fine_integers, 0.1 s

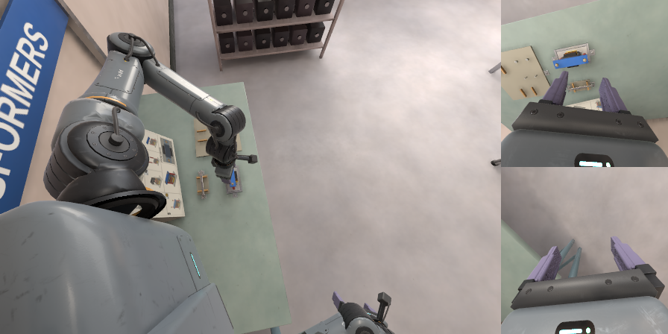R 398 -280 142, 18 15 -97, 68 -73 1, 94. L 230 303 235, 0 0 -100, -64 -77 0, 60. Base. Head 62 69. Camera 186 49 923, 17 32 -93, 88 -47 0
39815,-27997,14219,-28387,-11224,-3362,9400,23012,30294,23489,29532,-10642,13,5957,0,0,0,10844,11995

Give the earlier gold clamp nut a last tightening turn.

done
